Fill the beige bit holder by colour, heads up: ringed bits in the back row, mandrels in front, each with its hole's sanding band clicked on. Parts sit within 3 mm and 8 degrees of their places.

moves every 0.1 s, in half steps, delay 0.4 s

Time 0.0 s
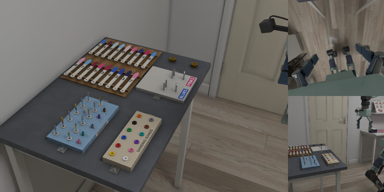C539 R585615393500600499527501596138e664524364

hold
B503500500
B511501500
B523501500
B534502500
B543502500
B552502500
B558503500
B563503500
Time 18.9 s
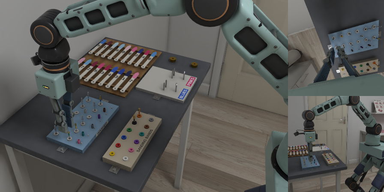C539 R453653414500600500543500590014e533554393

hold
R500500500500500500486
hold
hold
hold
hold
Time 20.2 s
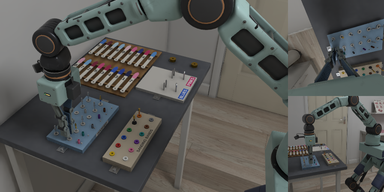C539 R453658414500600500543500590004e532555393

R586464517
R598488519
R603500522
R603502522
R596512518
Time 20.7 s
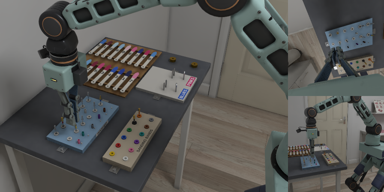C539 R460646415499600500543500590004e540547392

R586526517
R554534512
R522532505
R504522500
hold
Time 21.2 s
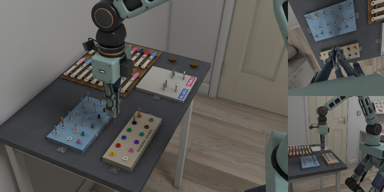C539 R488646421499600500543501590004e559534392

hold
hold
R498504499
R500508500
R500514500
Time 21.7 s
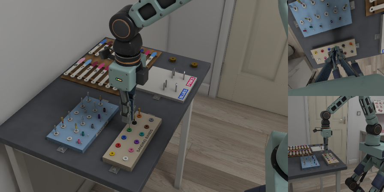C539 R495652422500600500543500590004e561533392

R500520500
R500520500
R500516500
R500510500
hold
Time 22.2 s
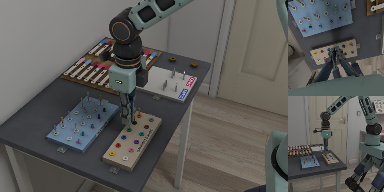C539 R495655422500600500543500590004e560533393

hold
hold
R500500500500500500510
R500500500500500500508
hold
hold
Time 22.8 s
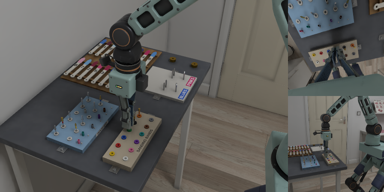C539 R495658422500600500543500590004e558535393

hold
hold
R500476500
R495454506
R474456534
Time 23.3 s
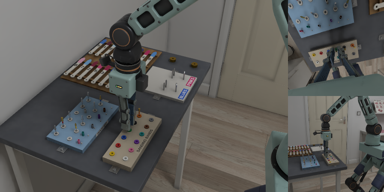C539 R495658422500600500543500590014e558535393

R448474565
R434490583
R434498583
R436502580
R440504577
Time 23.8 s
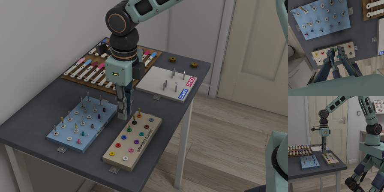C539 R491650427500600500543500590014e560534393

R456510558
R474512534
R487508516
hold
hold
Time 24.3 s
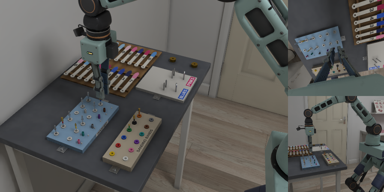C539 R474650449501600499543501590014e545548406

hold
hold
R498514499
R498528499
R500532500
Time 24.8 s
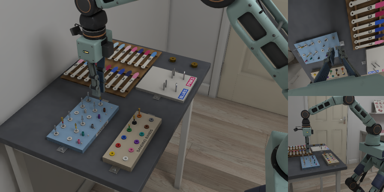C539 R471651452500600500543500590014e541552409

R500524500
R500514500
R500506500
hold
hold
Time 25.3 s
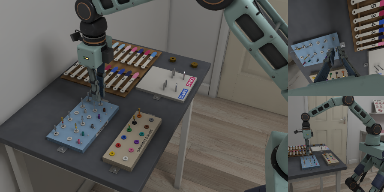C539 R471656452500600500543500590014e540553409

R500500500500500500486
hold
hold
hold
hold
hold
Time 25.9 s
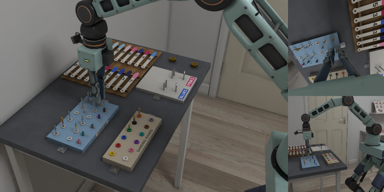C539 R471658452500600500543500590014e540554410

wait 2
R500476500
R503452495
R515440472
R530444446
R542462423
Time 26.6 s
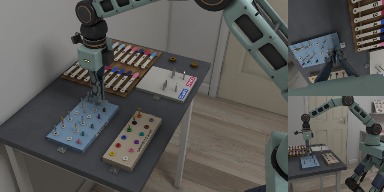C539 R471658452500600500543500590005e540554410

R548488412
R549500406
R549502406
R546512411
R542526423
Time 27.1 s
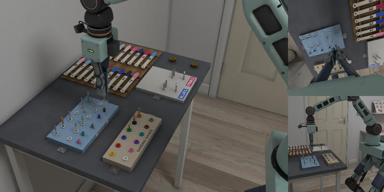C539 R477645441499600500543500590005e549543402

R527534453
R510532480
R502520496
R500508500
hold
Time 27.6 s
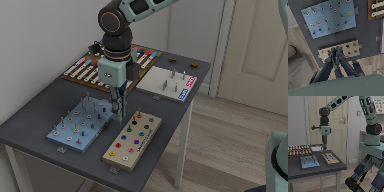C539 R490648417500600500543500590005e560533390

R500500500
hold
R500504500
R500510500
R500516500
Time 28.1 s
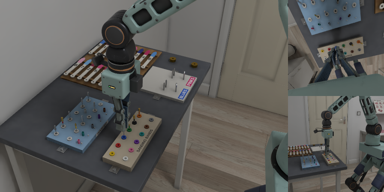C539 R492652415500600500543500590005e559533390

R500518500
R499518502
R500518500
hold
hold
R500500500
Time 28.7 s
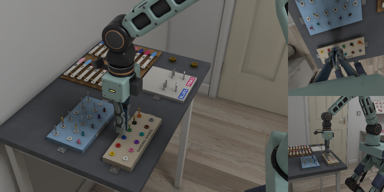C539 R492655415500600500543500590005e558534390

hold
R500500500500500500510
R500500500500500500508
hold
hold
hold
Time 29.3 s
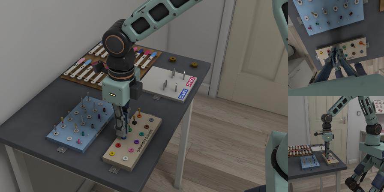C539 R492658415500600500543500590005e557535391

hold
R500478500
R495458502
R463458510
R426470520
R407486524
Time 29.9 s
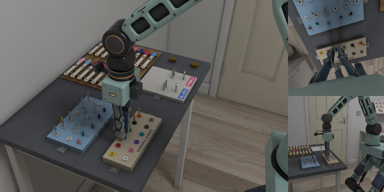C539 R492658415500600500543500590014e557535391

R402496524
R401502525
R401502525
R404502525
R411504524
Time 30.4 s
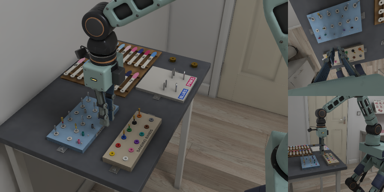C539 R478649418500600500543500590014e551539392

R434508518
R460510511
R482506504
hold
hold
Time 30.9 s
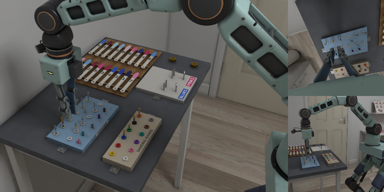C539 R452650425501600499542500591014e532558398

hold
R499514502
R499526502
R500530500
R500524500
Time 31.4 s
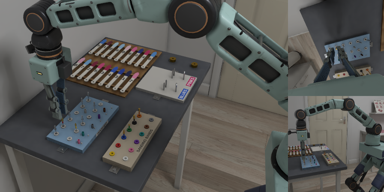C539 R447651426500600500542500591014e528563399

R500516500
R500506500
hold
R500500500500500500486
hold
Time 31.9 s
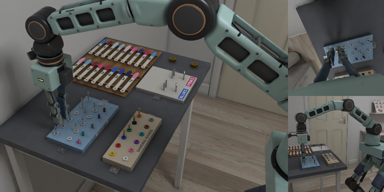C539 R447657426500600500542500591014e527565399

hold
hold
hold
hold
hold
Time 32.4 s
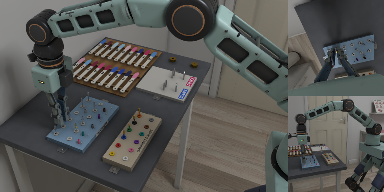C539 R447658426500600500542500591006e527565399

hold
R500480500
R504460497
R521442490
R539438482
R562454471
R578482462
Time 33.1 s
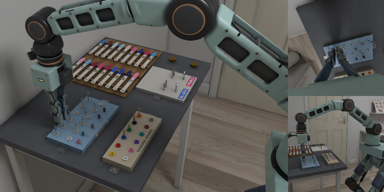C539 R447655426500600500542500591005e527564399

R586496459
R586498459
R586500459
R586504461
R577520464
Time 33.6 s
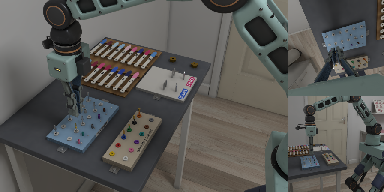C539 R462644419499600500543500590005e539548394

R563536470
R536538483
R514530494
R503518499
hold
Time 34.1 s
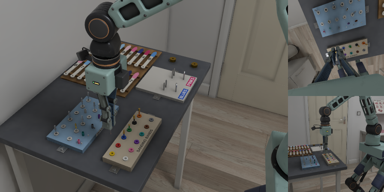C539 R485647408500600500543500590005e557534388

hold
hold
R500504500
R500510500
R500516500
R500518500
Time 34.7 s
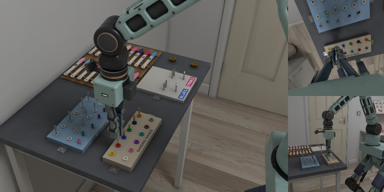C539 R488652407500600500543500590005e558534387

R500520500
R500518500
R500510500
hold
R500500500
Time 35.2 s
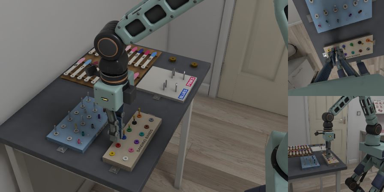C539 R488656407500600500543500590005e556535388

hold
R500500500500500500510
R500500500500500500508
hold
hold
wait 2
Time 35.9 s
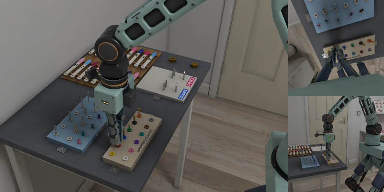C539 R488658407500600500543500590005e555535388

R500480500
R495460502
R467458517
R434470531
R417486538
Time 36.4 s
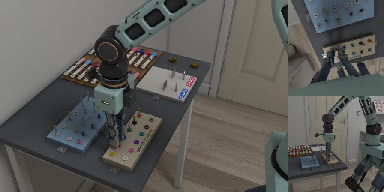C539 R488658407500600500543500590014e555535388

R411496542
R414502541
R419506539
R441508528
R465512516
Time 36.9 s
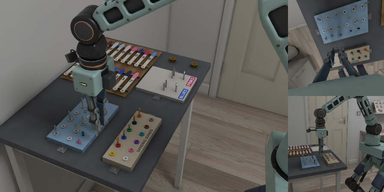C539 R473649414501600499543500590014e550539390

R485508508
hold
R500498500
hold
hold
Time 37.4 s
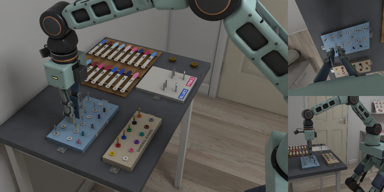C539 R457651421501600499543500590014e535552396

hold
R500514500
R500528500
R500532500
R500524500
R500514500
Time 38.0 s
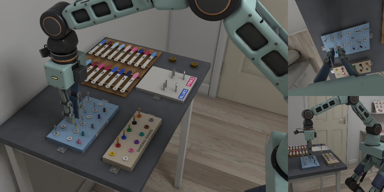C539 R457651421500600500543500590014e535552396

R500508500
hold
hold
R500500500500500500486
hold
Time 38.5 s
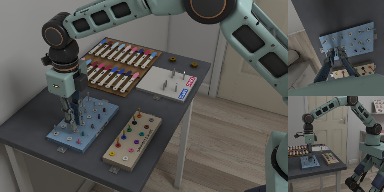C539 R457658422500600500543500590014e534554396

hold
hold
hold
hold
R500480500
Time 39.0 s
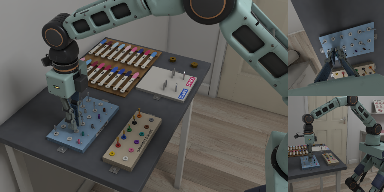C539 R457658422500600500543500590004e534555396

R504460497
R519444485
R535440471
R554458456
R567482445
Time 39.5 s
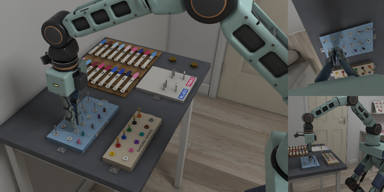C539 R457655421500600500543500590003e534554396

R572498440
R572502440
R566516446
R555530454
R532534474
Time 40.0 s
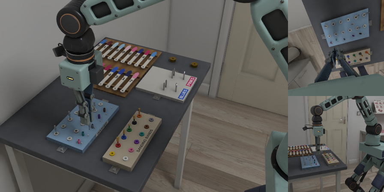C539 R470645411500600500543500590003e546541390

R512530490
R501518498
hold
hold
R500504500
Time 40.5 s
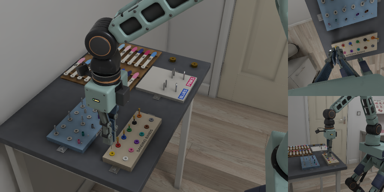C539 R484651399500600500543500590003e557534385

R500508500
R500514500
R500520500
R502520501
R500518500
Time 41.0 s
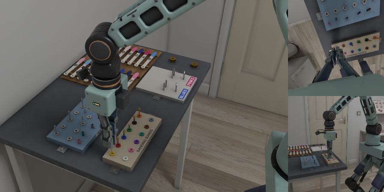C539 R484653399500600500543500590003e556535385

R500510500
hold
hold
hold
hold
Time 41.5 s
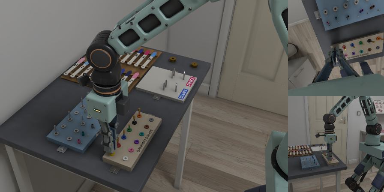C539 R484658399500600500543500590003e553536385

R500500500500500500510
R500500500500500500508
hold
hold
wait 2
R500480500
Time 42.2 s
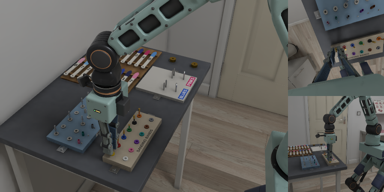C539 R484658399500600500543500590014e553536385

R495460502
R465458516
R434470531
R415486542
R411496542
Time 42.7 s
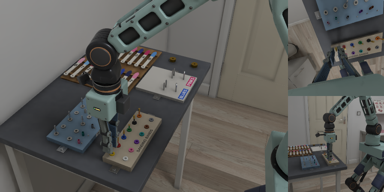C539 R484655399500600500543500590014e554535385

R411500542
R408500543
R411502542
R419506539
R442508529
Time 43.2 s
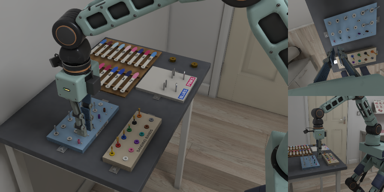C539 R465649408501600499543500590014e544543389

R464510517
R483506507
R495502502
hold
hold
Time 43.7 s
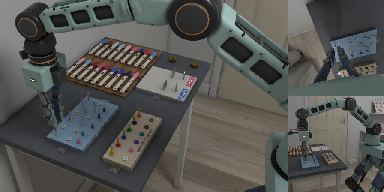C539 R445651418501600499542500591014e527562395

R498516499
R498528499
R500526500
R500512500
hold
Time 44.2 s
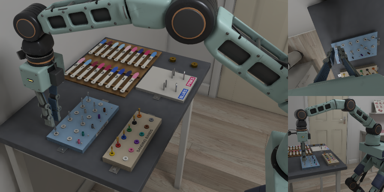C539 R443651419500600500542500591014e526564396

hold
R500500500500500500486
hold
hold
hold
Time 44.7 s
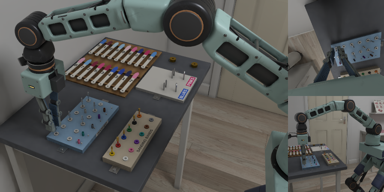C539 R443656418500600500542500591014e525566396

hold
hold
R500480500
R503458499
R517436493
R535428484
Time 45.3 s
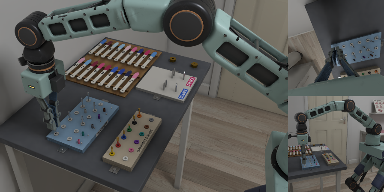C539 R443656418500600500542500591003e525566396

R560448470
R578476462
R586494459
R589498458
R590500457
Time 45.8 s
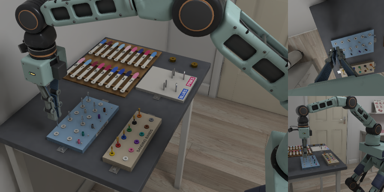C539 R447644417500600500542500591003e530558394

R589500458
R589502458
R588506460
R577524464
R560542470
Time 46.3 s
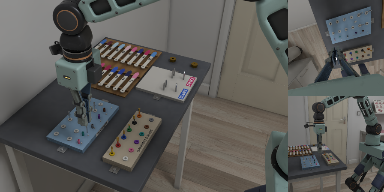C539 R470641406499600500543500590003e550538387

R533544483
R510534494
R500520500
hold
hold
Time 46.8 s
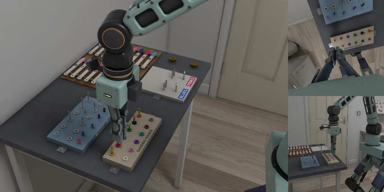C539 R492646396500600500543500590003e565530382

hold
R500504500
R500508500
R500516500
R500520500
